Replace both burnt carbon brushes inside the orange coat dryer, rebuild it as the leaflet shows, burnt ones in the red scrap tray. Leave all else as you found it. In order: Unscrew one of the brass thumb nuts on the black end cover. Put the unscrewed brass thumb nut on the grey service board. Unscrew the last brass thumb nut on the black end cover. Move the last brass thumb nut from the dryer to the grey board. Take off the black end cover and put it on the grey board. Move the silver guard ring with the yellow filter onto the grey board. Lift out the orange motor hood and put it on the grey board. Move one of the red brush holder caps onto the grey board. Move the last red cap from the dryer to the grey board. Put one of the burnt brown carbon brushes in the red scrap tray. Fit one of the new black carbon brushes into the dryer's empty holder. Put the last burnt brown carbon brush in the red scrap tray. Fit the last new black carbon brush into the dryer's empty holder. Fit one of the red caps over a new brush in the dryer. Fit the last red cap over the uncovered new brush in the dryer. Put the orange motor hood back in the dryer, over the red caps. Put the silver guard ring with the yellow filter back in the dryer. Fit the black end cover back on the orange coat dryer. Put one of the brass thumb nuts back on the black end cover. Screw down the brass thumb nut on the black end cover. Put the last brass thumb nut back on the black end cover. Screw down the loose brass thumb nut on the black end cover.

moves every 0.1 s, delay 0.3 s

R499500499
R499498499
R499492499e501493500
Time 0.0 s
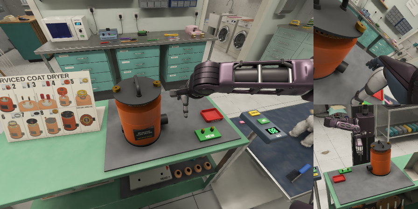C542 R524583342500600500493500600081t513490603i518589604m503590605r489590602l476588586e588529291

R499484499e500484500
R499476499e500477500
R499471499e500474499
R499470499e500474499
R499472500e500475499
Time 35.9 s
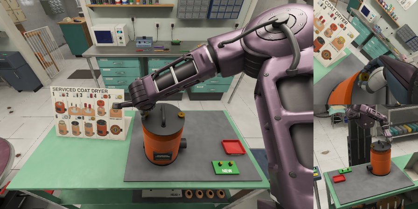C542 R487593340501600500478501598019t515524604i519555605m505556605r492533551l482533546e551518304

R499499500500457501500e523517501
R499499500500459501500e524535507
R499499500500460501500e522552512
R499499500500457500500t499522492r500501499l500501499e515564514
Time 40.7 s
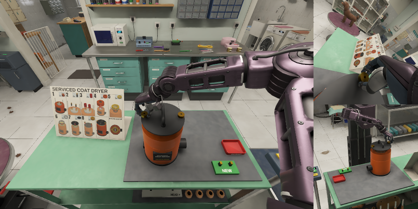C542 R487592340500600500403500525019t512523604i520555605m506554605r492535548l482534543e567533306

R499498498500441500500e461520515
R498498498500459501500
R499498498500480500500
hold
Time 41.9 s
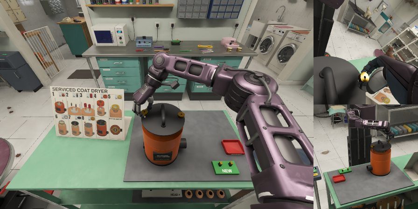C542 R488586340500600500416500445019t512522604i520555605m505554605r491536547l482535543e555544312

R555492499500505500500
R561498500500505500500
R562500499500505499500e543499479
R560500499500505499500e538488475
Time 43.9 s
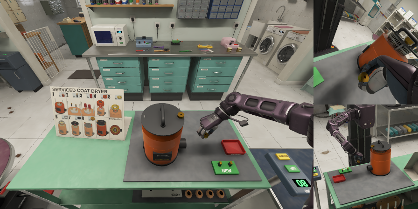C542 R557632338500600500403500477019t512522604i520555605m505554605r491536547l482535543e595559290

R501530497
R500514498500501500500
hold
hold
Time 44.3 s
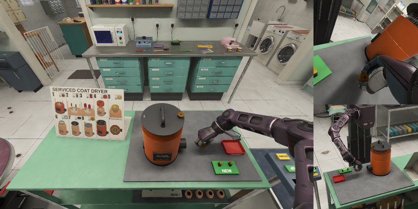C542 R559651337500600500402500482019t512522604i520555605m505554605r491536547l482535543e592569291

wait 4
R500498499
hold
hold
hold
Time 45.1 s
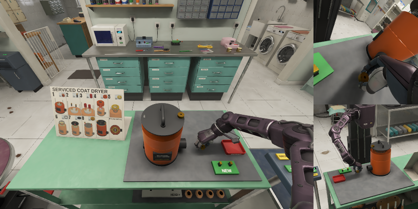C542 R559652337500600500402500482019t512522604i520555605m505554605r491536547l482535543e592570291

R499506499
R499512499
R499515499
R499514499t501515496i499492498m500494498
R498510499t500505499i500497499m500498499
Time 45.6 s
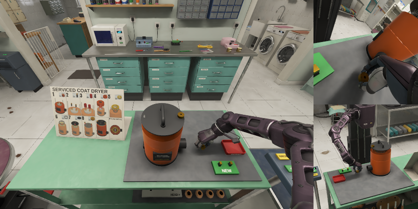C542 R559654337500600500402500482019t512522604i520555605m505554605r491536547l482535543e591572292

Rt500499500i500501500m500501500
R499501499t500497500i500503500m500503500
Rt500496500i500505500m500505500
Rt501493500i500508500m500508500r500500503l500499503
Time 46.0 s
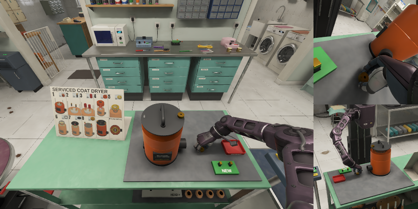C542 R559658337500600500402500482021t512521604i520555605m505555605r491536547l482535543e590575292

Rt501495500i500506500r500499503
Rt501498500r500498506l501498505
R499491500l500500503
R499477500r500500503l500500502
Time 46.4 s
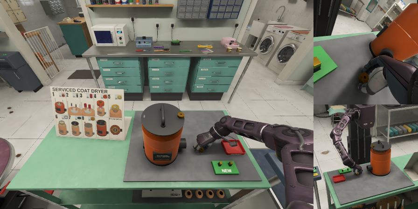C542 R559658337500600500402500482033t512516604i520562605m505561605r491535549l482534544e590575292

R499462501500508500500t500499500i500501500m500501500r500500502l500500501
R498452502500523500500
R497446504500535500500r500500502l501500501
R496443505500541500500
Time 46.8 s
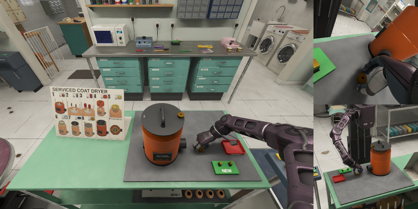C542 R559653337500600500402500483036t513515604i520564605m505564605r491534554l481534548e593570290

R495442506500543500500
R494443506500544500500l500500501
R492446506500542500500e510465480
R490450505500539501500l500499501e506472485
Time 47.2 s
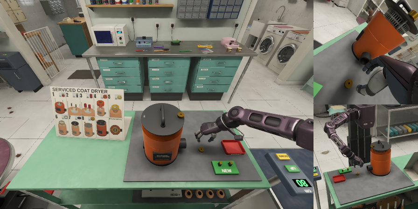C541 R558629340501600500407501536038t512514604i520565605m505565605r491534556l482534549e603557279

R488453504500538501500e505485488
R486454504499540500500e501496497
R484453505500544500500e495492507
R479451506500548500500e486482520
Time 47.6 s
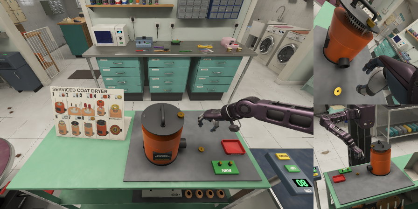C541 R556611342501600500433500575038t512514604i520565605m505565605r491534556l482533550e607546273

R474449505501551500500e474469531
R468453503500553500500e459450538
R464460500500553500500e441432537
R461472496500553499500e423423531
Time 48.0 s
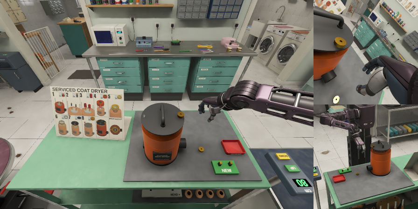C541 R548590344500600499495501600038t512514604i520565605m505565605r491534556l482533550e602540279

R460484492500555499500e407426523
R462494489500551499500e406442515
R466500490500543499500e417463508
R476502492500529500500e443481504
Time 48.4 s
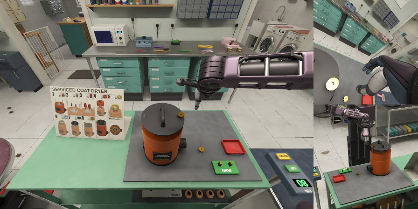C542 R535579343499600500554500584038t512514604i520565605m505565605r491534556l482533550e575513291

R489501496500515500500
R498500498
hold
hold
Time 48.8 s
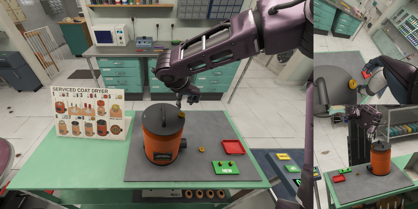C542 R525579340500600500589500546038t512514604i520565605m505565605r491534556l482533550e552503294

hold
hold
R498500499
R498500498
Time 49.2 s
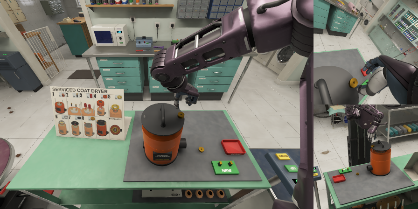C542 R524579340500600500589500545038t512514604i520565605m505565605r491534556l482533550e551503294

hold
hold
hold
R499510500500508500500e486500503
R499520500500517500500e477505508
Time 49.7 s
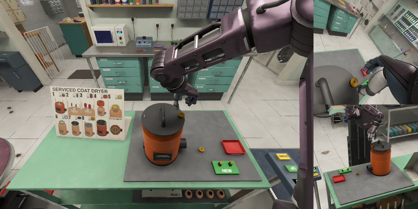C542 R524579340500600500589500545038t512514604i520565605m505565605r491534556l482533550e551503294

R499525500500520500500e478510512
R499524500500517500500
R500520499500510500500
R500517498t500506500i500494500m500495500
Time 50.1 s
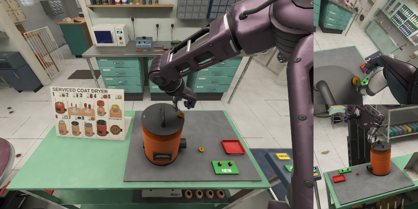C542 R524587340500600500596500526038t512514604i520565605m505565605r491534556l482533550e545505296

R499511498t500502500i500498500m500498500
R499506499t501511498i499495499m500495499r500500498l501500499
R499502499t500504500i500495500m500496500r500500499l501500500
Ri500496500
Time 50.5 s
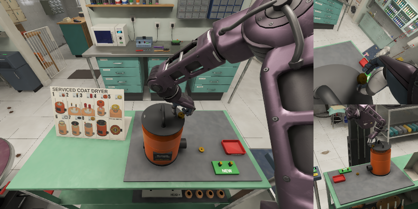C542 R524593340500600500598500520032t513517604i520561605m505562605r491534556l482533550e542509300

Rt500496501i500497501m500497501r500500501
Rm500496500
Rt501508498i499496499m500497499r500500499l500500499
Rt501520495i499492497m500493497r500500497l500500498
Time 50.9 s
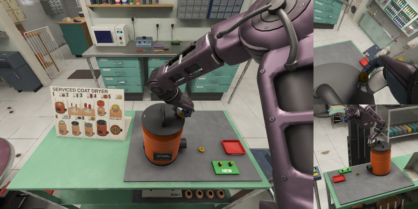C542 R524593340500600500598500521025t513520604i520557605m505558605r491534555l482533550e543509300

R498499499500498500500t502524492i499489496m500491496
R499499499500481500500t502520494i499490497r500500498l501500498
R499499500500459500500t502521493i498488496m499490496r500500498l501500498
R499499499500444500500r500500498e538493488
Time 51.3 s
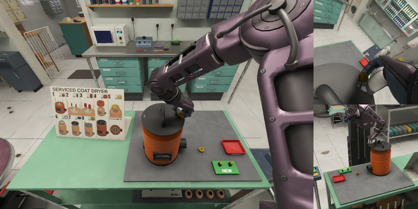C542 R524593340500600500597500523020t513523604i520556605m505556604r491534553l482533548e543509300

R499499499500438500500t503524491i498487496m500489496r500500498l500500498e558506490
R499500499500438500500r500500498l500500498e576526493
R498499499500438501500i499486496r500500498e584544491
R498499499500438501500r500500498l500501498e581556486
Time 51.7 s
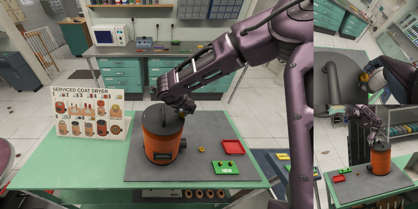C541 R524593340500600499556501583019t513523604i519556605m505555604r492534551l482533546e556508297

R498499499501439500500e569558481
R499500499501442500500
R499500499500446500500r500501499l500501499
R498500499500449500500e518517489
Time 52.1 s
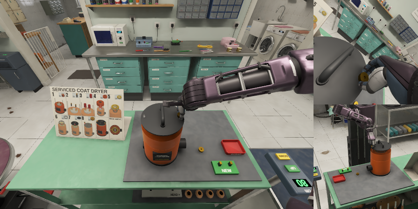C542 R524593340500600499487501599019t512523604i520556605m505555605r492533549l482534544e585526292

R498500499500451500500e512524497
R498499500501452500500e508535504
R499499500501449500500t504523492i498488496r500501499l500501500
R499500499500444500500t503522492m499491496
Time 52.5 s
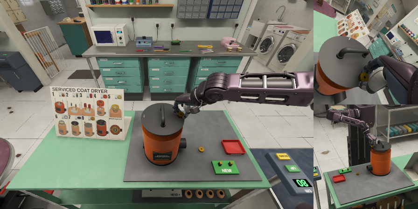C542 R524593340501600499426501568019t512523604i520555605m505555605r492534548l482534543e594536287

R498500499500440500500t501511497i499494498m500496498
R498500498500439501500t499500500i501500500m500501500r500499501l500499500
R498499498500467501500t498498500i501502500m501503500
R499500498500511500500t498496500i500504500m500504500e506495494
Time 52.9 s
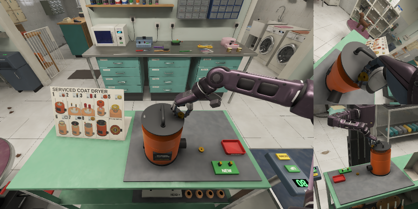C542 R524593340501600500400501502020t514523604i519556605m505554604r492535547l482535543e591546294

R500500498500545499500t499494500i500506500m500507501r500500502l501499502
R500499497500556499500r500499502l501498502
R499499498500555500500t500497500r500500504l501499504
R498499499500552500500m500501500r500500503e510479484
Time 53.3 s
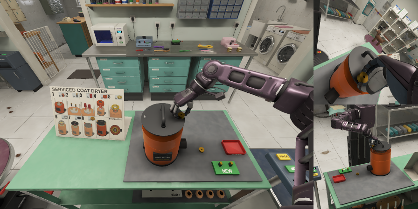C542 R524593340501600500400501499029t512518604i520560605m505559605r492534549l482534544e591546293

R498499499500548500500r500499503l500500502
R498499499500549500500r500500502l500500501e496480498
R498499499501550500500r500500502l500500501
R498499500501552500500l500500501e484486512
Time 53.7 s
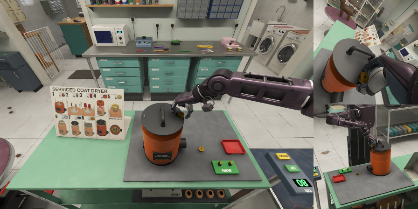C542 R524593340501600499429501570035t513515604i520563605m505563605r492533553l482533547e595539288

R499499500501556500500r500500501l500500501
R498500500500560500500r500500501l500500502e460475525
R498500500500561500500e444459524
R498499500500562499500t500505500i500495500m500495500e430449519
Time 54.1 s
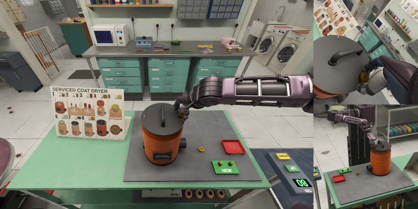C541 R524593340500600499483501599035t513515604i520563605m505563605r492533554l482533548e589533292

R499499499500563498500e422450511
R500499499500564498500t500505500i500495500m500495500e419458505
R501498499500563498500t500504500i500495500m500495500e424470501
R499497499500546499500t500504500e447485500
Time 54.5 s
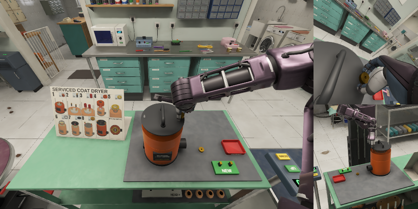C542 R524593340499600499568501573026t513519604i520558605m505559605r492533555l482533550e565517299

R498498499500503499500t500502500i500499500m500499500
R499499499500463500500t501511497i499494498m500493497r500501499l500500499
R500499498500442500500t503520493i498490496m499488494r500500497l501500498e547499490
R499499497499438500500t502525490i498488496m499487494e569518493
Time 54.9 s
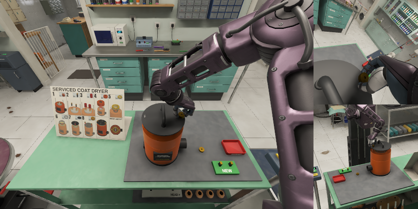C542 R525593340500600500590500544022t512521605i520556606m505557606r492533555l482533550e546508299

R499499498499437500500l501500498e583538493
R499499498500437501500t499523491i498487496m500486494r500500498l500500498e584552488
R500499498501438501500r500500498l500500498e573556482
R500499499501440500500t498523491r500500498l500500498
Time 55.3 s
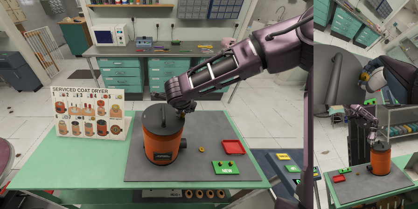C542 R524593340500600498528501596018t515524604i520554605m504555605r492533552l483533548e569514296

R500499499501446500500i499488496m500487495r500500498l500500498
R500499499500449500500t497522492i499489496m500488495r500500498
R500499500500452501500t497520493i499490497l500501498e515517492
R500499501500454501500t498518494i498491498m500488496r499501498e512529499
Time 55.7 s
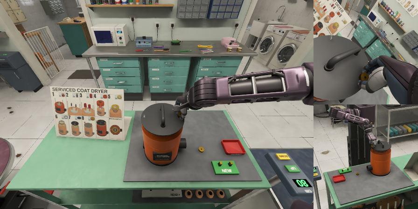C542 R524593340501600499460501592018t515524604i520554605m505555605r492533550l482533545e590530289

R500499501500453501500t498517494i498493498m500490496e507538506
R500499501500449501500t498516495i499494498l500501499
R500499501500444501500t498512497i499495499m500493498
R499499501500440501500t499504499i500498499m500497499
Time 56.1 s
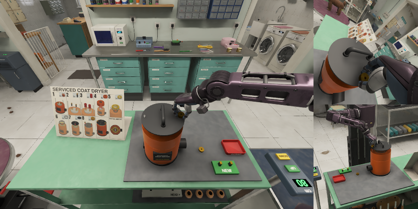C541 R524593340502600500414501551018t514523604i520553605m505555605r492534548l482534544e595539289

R499499501499440501500t500499500i500501500m500501500l500499501
R498499501499458501500t500497500i500502500m500503500e474505522
Rt499495500i500504500m500505500
Rt498494500i499508500m500506500r500500503l500500501
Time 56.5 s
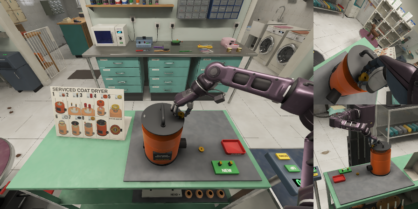C541 R524593340501600501403501476021t515522604i520555605m505556606r491534548l482534543e587547297

Rt498494500
Rt499498500i500504500r500500506l501499504
R499500499l501500503
Ri500499500l500500502
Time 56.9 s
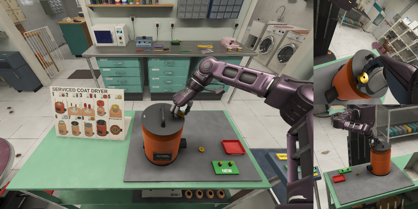C542 R524593340500600500408500460034t513516605i520562605m505562606r491534550l481534545e584547300

R500500499r500500502l500500501
Rl500500501
Rl500500501
Rl500500501
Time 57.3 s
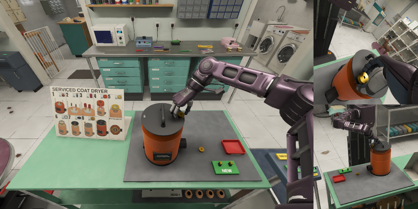C542 R524593340500600500408500460035t513516604i520563605m505563606r491534554l482533548e584547300

R499500499l500500501
hold
R499500499500510500500l501500501
R499499499500532500500
R500499498501551499500e529490474
R500499498501559500500
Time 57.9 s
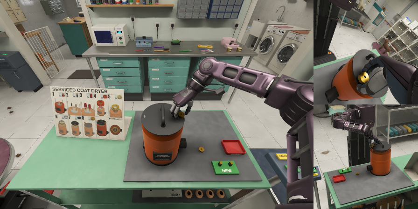C542 R524593340500600500405500469034t513516604i520562605m505563606r491534555l482533550e585547299

R499498498501558500500e520478475
R498499499500554501500
R497499499500549501500
R497499499500549501500
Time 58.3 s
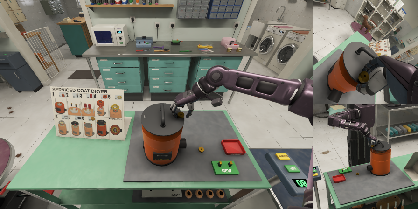C541 R525594340502600500406502535034t513516604i520562605m505563606r491534555l482533550e594542290

R498499499501552500500
R499499500501556500500
R498499500501558500500
R498499500501561500500e459477526
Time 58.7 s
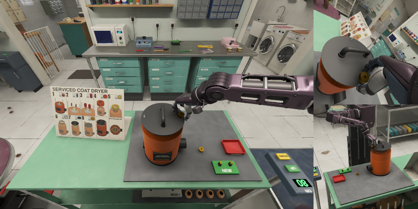C541 R524593340501600499449502586034t513516604i520562605m505563606r491534555l482533550e593535288

R498499500500562499500e443460525
R499499500500563499500t500505500i500495500m500494500e431449519
R499499499500563499500e423451512
R500499499500563498500t499505500i500495500m500494500e420458505
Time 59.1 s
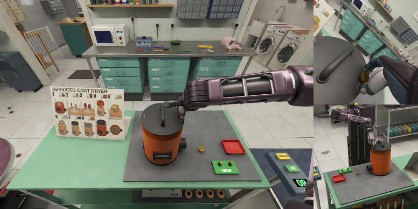C542 R524593340499600499525501597034t513516604i520562605m505563606r491534555l482533550e579527297

R500498499500563498500t499504500i500495500m500496500e425472502
R499498499500542499500t500504500e452485500
R498498500500498500500t502508498i500497499m500496498
R500499500500460500500t503517495i499493497m500492496r500500497l500500498
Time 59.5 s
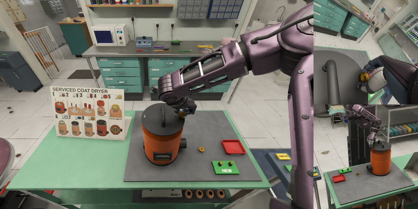C541 R525593340500600500593500538023t511520605i520556605m505556606r491534555l482533550e551511300

R500499499500441500500t503518494i499492497m500491496e545498488
R499499498500438500500t502521493i499492497m500491496e565516490
R498499499500437500500t501522492i499490497m500491496r500500498l501500498e580537491
R498499499500438501500t501524491i498488496m500489495r500500498e583552487
